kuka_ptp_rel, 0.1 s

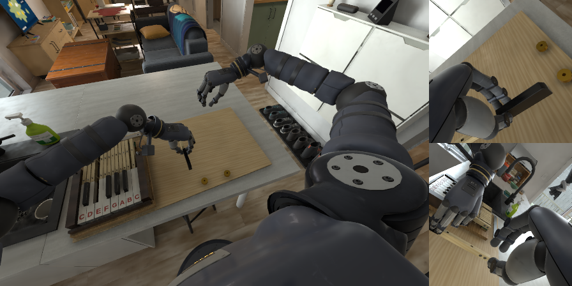R joints 63 71 -60 91 138 -63 -70, 520 -282 1132, 11 42 -90, 24 87 43, 14, tips 15 32 124, 24 61 125, 6 61 126, -10 40 66, -21 39 59. L joints 74 10 -85 85 94 -57 -33, 458 -137 1015, 1 -3 -100, 20 98 -3, 7, tips 15 -35 124, 24 -57 126, 7 -58 126, -10 -43 56, -22 -42 51. Torso joints 793. Base. Camera 113 -42 1497, 51 -34 -79, -55 -83 0

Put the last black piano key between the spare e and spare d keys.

R: GRIP(14.3)
L: PTP_REL {A1 0.63, A2 4.00, A3 0.45, A4 1.92, A5 2.22, A6 -0.88, A7 -2.20}
L: GRIP(0.0)
